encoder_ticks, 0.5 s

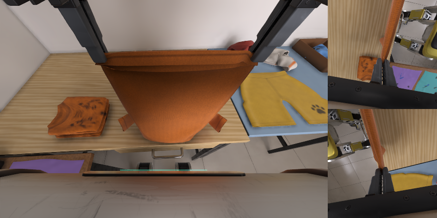R joints 137 48 -97 121 131 -98 -16, 290 -163 1126, 0 0 -100, 100 1 0, 4. L joints 130 38 -89 118 130 -97 -6, 288 110 1127, 0 0 -100, -100 -1 0, 4. Torso joints 374. Base. Head 0 58. Camera 109 0 1233, 53 0 -85, 0 -100 0
3602,2599,947,3426,3542,932,1860,4,3524,2482,1041,3392,3531,941,1976,4,374,0,0,2048,2048,2708

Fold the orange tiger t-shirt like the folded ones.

3484,2574,880,3375,3394,1007,1793,6,3413,2470,967,3344,3382,997,1898,6,374,0,0,2048,2048,2709
